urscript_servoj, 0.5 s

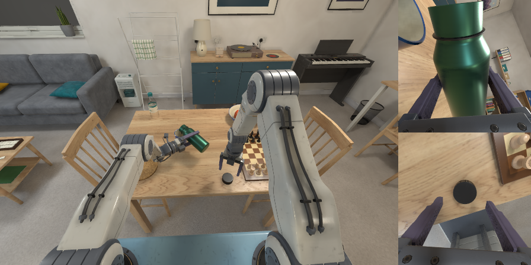R joints -1 52 108 1 20 -154, 695 -175 87, 0 0 -100, -43 -90 0, 80. L joints 0 92 59 119 72 102, 914 -15 120, 55 -83 -5, -16 -17 97, 69. Torso joints 765. Camera 244 -4 763, 74 -3 -67, -5 -100 0
servoj([-0.0211, 0.9025, 1.8860, 0.0106, 0.3495, -2.6813]) # right
rq_move(1) # right
servoj([0.0037, 1.6005, 1.0367, 2.0711, 1.2566, 1.7796]) # left
rq_move(34) # left
set_torso([0.765])

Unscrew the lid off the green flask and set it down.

servoj([-0.0211, 0.9021, 1.8871, 0.0106, 0.3484, -2.6812]) # right
servoj([0.0047, 1.5851, 1.0512, 2.0731, 1.2701, 1.8506]) # left
rq_move(66) # left
